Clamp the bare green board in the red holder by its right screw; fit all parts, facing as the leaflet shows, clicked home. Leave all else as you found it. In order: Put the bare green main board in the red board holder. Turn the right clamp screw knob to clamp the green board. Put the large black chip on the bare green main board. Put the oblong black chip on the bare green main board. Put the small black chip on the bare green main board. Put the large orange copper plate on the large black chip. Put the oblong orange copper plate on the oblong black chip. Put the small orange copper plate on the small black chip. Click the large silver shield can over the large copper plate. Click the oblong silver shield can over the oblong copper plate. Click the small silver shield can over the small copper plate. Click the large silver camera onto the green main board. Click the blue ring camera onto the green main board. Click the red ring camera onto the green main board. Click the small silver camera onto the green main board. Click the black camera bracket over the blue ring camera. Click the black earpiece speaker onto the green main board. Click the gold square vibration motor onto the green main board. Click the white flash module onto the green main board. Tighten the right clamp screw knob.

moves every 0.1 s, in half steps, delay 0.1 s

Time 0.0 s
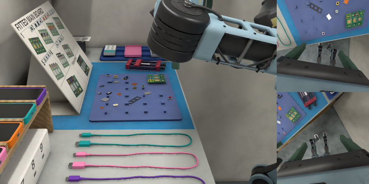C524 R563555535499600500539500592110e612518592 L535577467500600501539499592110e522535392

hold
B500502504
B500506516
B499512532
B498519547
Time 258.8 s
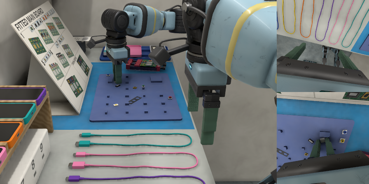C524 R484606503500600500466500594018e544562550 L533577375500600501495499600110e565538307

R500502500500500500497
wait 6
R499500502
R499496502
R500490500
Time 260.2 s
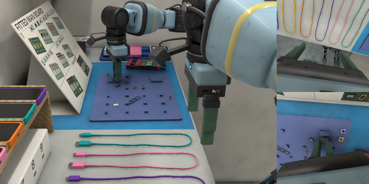C524 R484604503500600500466500594015e544561550 L533577375500600501495499600110e565538307

R509476515500494500500
R524456534500484500500
R543464565500464500500
R558486587500442500500e570490569
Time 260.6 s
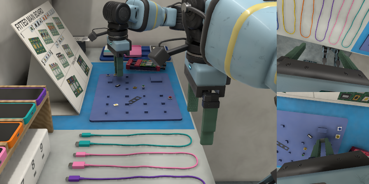C524 R486599506500600500461500592015e546559553 L533577375500600501495499600110e565538307

R567498599498432499500e582486573
R568500600500430497500
R565500598500430497500
R562498593498434499500
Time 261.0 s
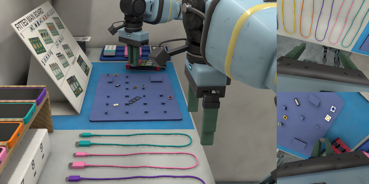C524 R499597527500600500423500564015e563557568 L533577375500600501495499600110e565539307

R556500583498442499500
R548502571500450500500
R534510553500466500500
R522516533500480500500
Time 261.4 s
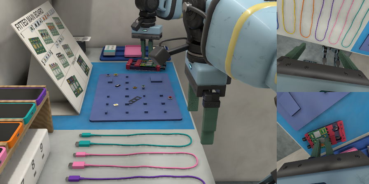C524 R511597545500600500403500525015e581556577 L533577375500600501495499600110e565539307

R510512516
R502504504501498498500
hold
hold
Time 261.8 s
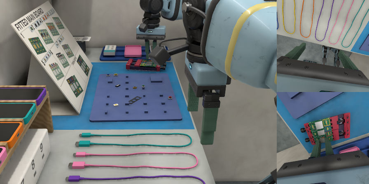C524 R514600550500600500401500516015e585556579 L533577375500600501495499600110e565539307

R500500500
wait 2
R500502500
R499504502
R499506502
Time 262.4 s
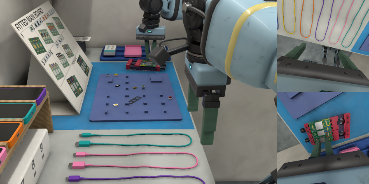C524 R514600550500600500401500516015e585556579 L533577375500600501495499600110e565539307

R500506500
R500506500
R500504500
hold
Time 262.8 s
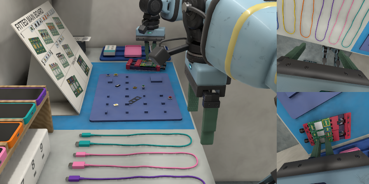C524 R514601550500600500401500516015e585556579 L533577375500600501495499600110e565539307

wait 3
R500498500
hold
R500502500
hold
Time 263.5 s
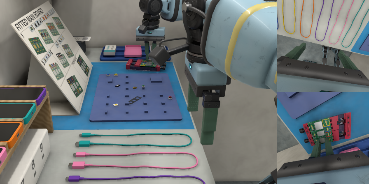C524 R514601550500600500401500516015e585556579 L533577375500600501495499600110e565539307

hold
hold
R500500500500500500497
R500500500500500500505
hold
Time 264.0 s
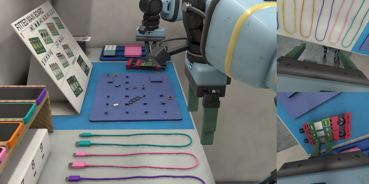C524 R514601550500600500401500516016e585556579 L533577375500600501495499600110e565539307

hold
hold
R500498500500500500508
R500488500
R500480500
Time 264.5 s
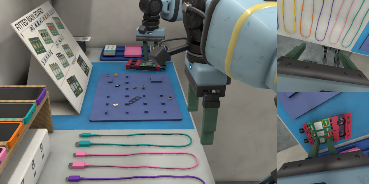C524 R514601550500600500401500516028e585556579 L533577375500600501495499600110e565539307

R500484500
hold
hold
hold
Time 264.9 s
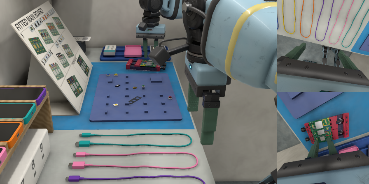C524 R514598550500600500401500516028e585555579 L533577375500600501495499600110e565539307

hold
hold
hold
R500500500500500500481
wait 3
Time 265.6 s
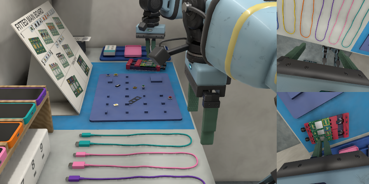C524 R514598550500600500401500516008e585555579 L533577375500600501495499600110e565539307

R500504497
R499510494
R499512492
R499512494
R500510500
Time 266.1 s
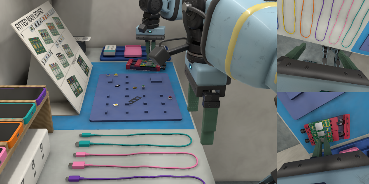C524 R514600549500600500401500516008e584556578 L533577375500600501495499600110e565539307

R502510501
R502512501
R502520501
R502522501
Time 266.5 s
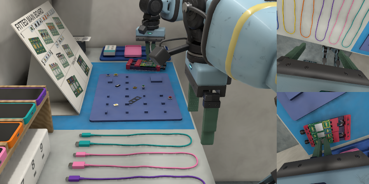C524 R514601549499600500401499516008e585556578 L533577375500600501495499600110e565539307

R502522501
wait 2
R500506500
R500490500500500497519
R499480494
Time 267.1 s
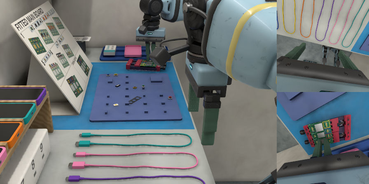C524 R514601548499600500401499516008e584556578 L533577375500600501495499600110e565539307

R499476489
R499486492
R500494497
hold
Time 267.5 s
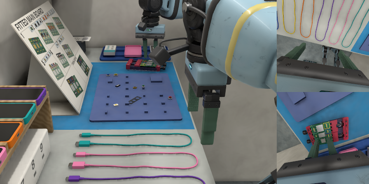C524 R514597547500600500401500516027e583556578 L533577375500600501495499600110e565539307

R500500500
hold
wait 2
R480500484500524500512e478496493
R458498466502550501500
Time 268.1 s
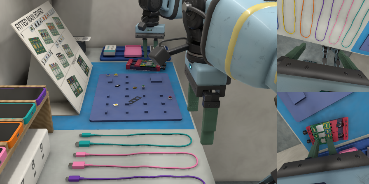C524 R513597547500600500402500519027e583556578 L533577375500600501495499600110e565539307

R441498453502570501500
R436500446502580501500
R432498444502584501500
R431498445502586501500e428504455
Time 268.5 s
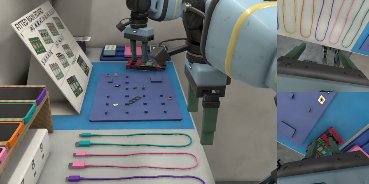C524 R501597536500600500425500566039e570557572 L533577375500600501495499600110e565538307

R433498446502586501500e431498452
R434498448502582501500
R442500451502574501500
R450500460500562503500
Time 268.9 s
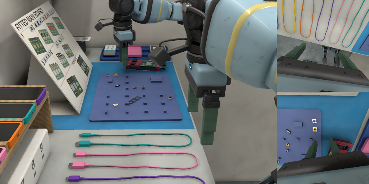C524 R486596524501600500478500597039e554557562 L533577375500600501495499600110e565538307

R464510471500542503500
R475516480499524502500
R487514490500512500500
hold
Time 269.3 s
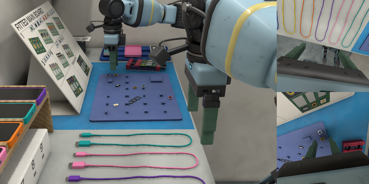C524 R480598519500600500504500600039e547559554 L533577375500600501495499600110e565538307

hold
hold
hold
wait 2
R506518499500494500482
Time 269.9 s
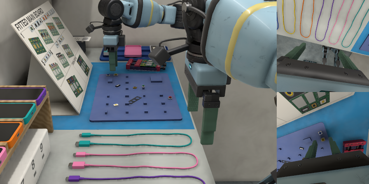C524 R479599519500600500506500600039e546559554 L533577375500600501495499600110e565538307

R511534499500488500500
R508536499500490500500
R503526500
R501512498
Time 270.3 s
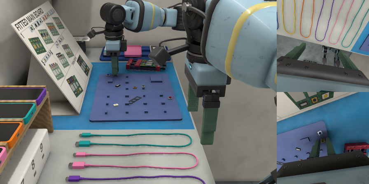C524 R481604518500600500501500600021e548561555 L533577375500600501495499600110e565538307

hold
R500500500
hold
hold
R500500500500498500497
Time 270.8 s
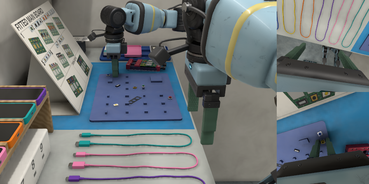C524 R481606518500600500500500600021e548562555 L533577375500600501495499600110e565538307

hold
R500500500500500500497
hold
R500500500500500500497
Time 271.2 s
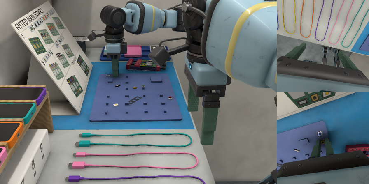C524 R481606518500600500500500600016e548562555 L533577375500600501495499600110e565538307

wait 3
R500498500
R500494500
R500488500
R500484500
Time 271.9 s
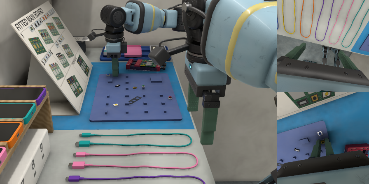C524 R481605518500600500500500600015e548562555 L533577375500600501495499600110e565538307

R500488500
hold
hold
R517478511500502500500e513484516
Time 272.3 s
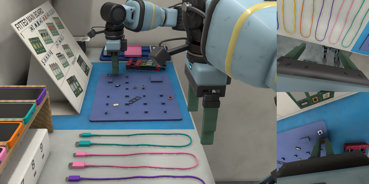C524 R481603518500600500500500600015e548561555 L533577375500600501495499600110e565538307

R536460526500506500500
R564466548500512500500
R588488563498516499500
R588498565498516499500
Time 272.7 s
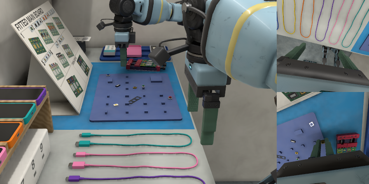C524 R491597526500600500506500600015e554558561 L533577375500600501495499600110e565538307

R576502556500514500500
R554510538500510500500
R535516523500506497500
R517512511500504497500
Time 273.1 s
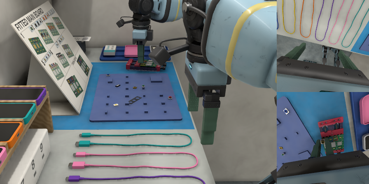C524 R505598536499600500515500599015e571558573 L533577375500600501495499600110e565538307

R506506505
R502502501500500500500
R500500500
hold
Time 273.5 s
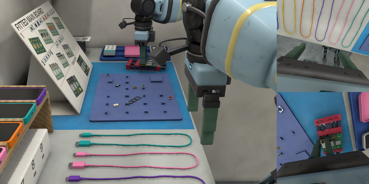C524 R507600537500600500516500599015e573558574 L533577375500600501495499600110e565538307

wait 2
R500502500
hold
R500504500
R500506500
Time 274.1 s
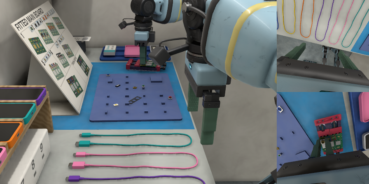C524 R507600537500600500516500599015e573558574 L533577375500600501495499600110e565538307

hold
R500504500
hold
hold
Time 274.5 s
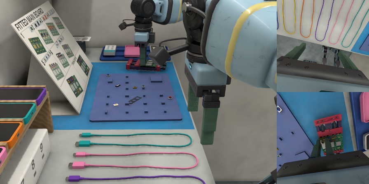C524 R507601537500600500516500599015e573558574 L533577375500600501495499600110e565538307

hold
R500500500500500500496
R500502500500500500510
R500502500500500500505
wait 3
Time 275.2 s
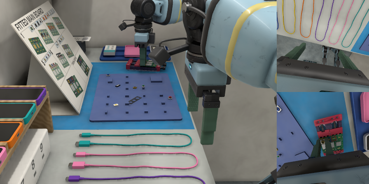C524 R507601537500600500516500599015e573558574 L533577375500600501495499600110e565538307

hold
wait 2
R500498500500500500508
R500486500
R500476500
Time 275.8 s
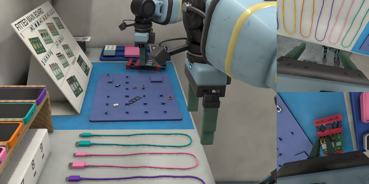C524 R507601537500600500516500599027e573558574 L533577375500600501495499600110e565538307

R500480500
hold
hold
hold
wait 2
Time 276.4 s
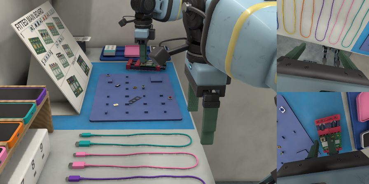C524 R507598537500600500516500599028e573557574 L533577375500600501495499600110e565538307

hold
R500500500500500500472
hold
hold
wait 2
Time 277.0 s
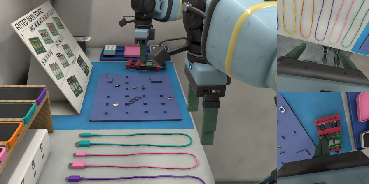C524 R507598537500600500516500599000e573557574 L533577375500600501495499600110e565538307

hold
R500504500
R500508500
R500510500
R500510500
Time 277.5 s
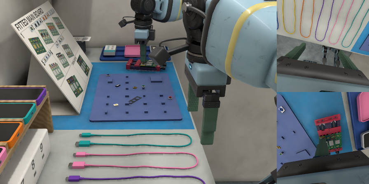C524 R507598537500600500516500599000e573558574 L533577375500600501495499600110e565538307

R500510500
R500510500
R500514500
R500520500
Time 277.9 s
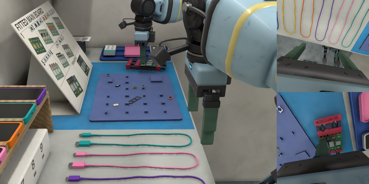C524 R507600537500600500516500599000e573558574 L533577375500600501495499600110e565538307

R500524500
hold
hold
hold
R500506500e502494501
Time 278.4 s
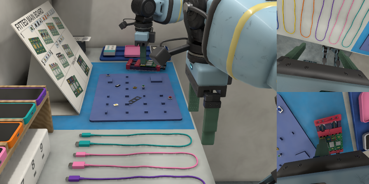C524 R506600537499600500516500599000e573558574 L533577375500600501495499600110e565538307

R497490500500500497520
R492480501
R489476501
R492484501
